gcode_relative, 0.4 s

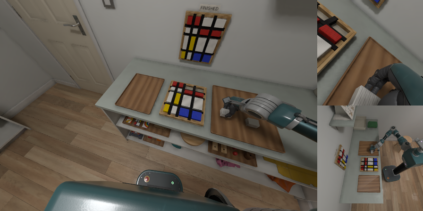R 478 -329 60, 0 0 -100, 98 -19 0, 36, tips 15 21 124, 23 71 125, 6 71 125, -9 40 59, -21 40 53. Base. Camera 124 4 553, 58 7 -81, 12 -99 0

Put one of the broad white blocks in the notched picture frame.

G91 G1 X52.2 Y50.8 Z21.4 A-2.3 B0.7 C0.0 S21.2
M100 (ring) -0.9 0.8 -0.4
